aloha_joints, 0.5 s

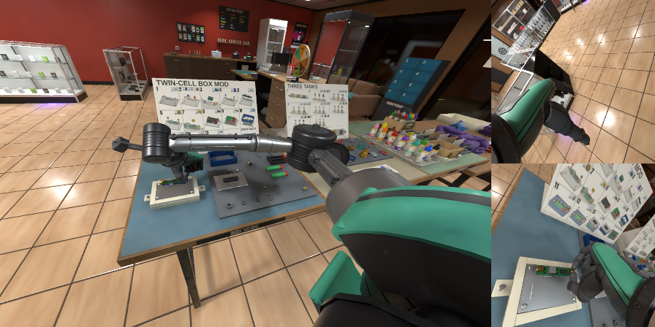R joints 89 44 -83 109 46 -106 104, 532 -194 36, 1 -5 -100, 69 -72 5, 0, tips 16 37 106, 19 56 108, 7 45 63, -10 43 56, -22 42 50. L joints 109 68 -60 106 69 -112 58, 477 360 297, 0 0 -100, -85 -53 0, 96, tips 15 12 123, 21 -106 124, 4 -106 125, -13 -107 122, -28 -104 102. Torso joints 231. Base. Head -40 30. Camera 131 -58 398, 58 -56 -59, -64 -76 9
[1.904, 1.178, -1.049, 1.850, 1.197, -1.954, 1.006, 1.00, 0.015, 0.012, 0.123, 0.021, -0.106, 0.124, 0.004, -0.106, 0.125, -0.013, -0.107, 0.122, -0.028, -0.104, 0.102, 1.552, 0.764, -1.454, 1.898, 0.806, -1.857, 1.811, 0.00, 0.016, 0.037, 0.106, 0.019, 0.056, 0.108, 0.007, 0.045, 0.063, -0.010, 0.043, 0.056, -0.022, 0.042, 0.050, 0.231, 0.000, 0.000, 0.000, -0.704, 0.522]

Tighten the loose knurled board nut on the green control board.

[1.904, 1.179, -1.049, 1.850, 1.197, -1.954, 1.006, 1.00, 0.015, 0.012, 0.123, 0.021, -0.106, 0.124, 0.004, -0.106, 0.125, -0.013, -0.107, 0.122, -0.028, -0.104, 0.102, 1.552, 0.763, -1.454, 1.897, 0.805, -1.856, 1.811, 0.07, 0.015, 0.032, 0.106, 0.018, 0.062, 0.108, 0.007, 0.045, 0.064, -0.010, 0.042, 0.057, -0.022, 0.042, 0.050, 0.231, 0.000, 0.000, 0.000, -0.703, 0.523]
